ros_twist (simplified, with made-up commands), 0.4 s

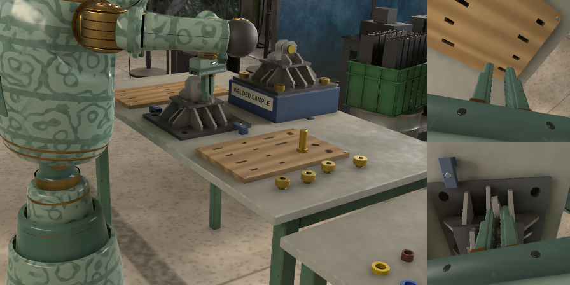R 446 -94 935, 0 -1 -100, -98 -18 0, 7. L 430 362 985, 0 1 -100, -96 -27 0, 18. Base. Camera -393 -1426 1376, 51 79 -35, 84 -54 2

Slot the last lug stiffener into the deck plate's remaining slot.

right_twist: {linear: {x: -0.007, y: 0.123, z: -0.005}, angular: {x: 0.01, y: -0.01, z: -0.36}}
right_gripper: {position: 0.000}
left_twist: {linear: {x: 0.000, y: 0.000, z: 0.000}, angular: {x: 0.00, y: 0.00, z: 0.00}}
left_gripper: {position: 0.018}
cmd_vel: {linear: {x: 0.000, y: 0.000}, angular: {z: 0.000}}
